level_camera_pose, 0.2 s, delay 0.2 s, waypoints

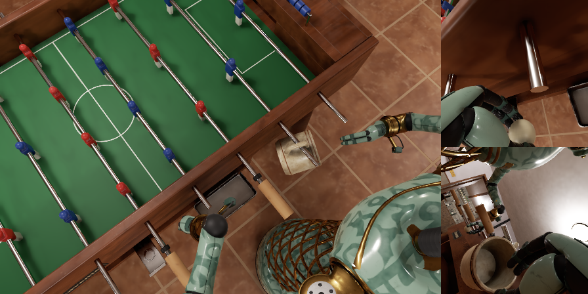R 379 988 339, -85 52 -7, -47 -82 -32, 29, tips 13 18 104, 18 60 105, 4 60 105. L -55 963 74, 23 96 -19, 92 -27 -28, 28, tips 13 -17 105, 17 -58 106, 3 -58 105. Camera 1771, 0 95 31, 100 0 0
R595747335415552493453418468029t500500500i500500500m500500500 L486741269523596481592473472028t500500500i500500500m500500500

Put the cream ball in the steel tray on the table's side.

Rt501500500 L493763275522597488593475473013t501489498i500509498m500503499
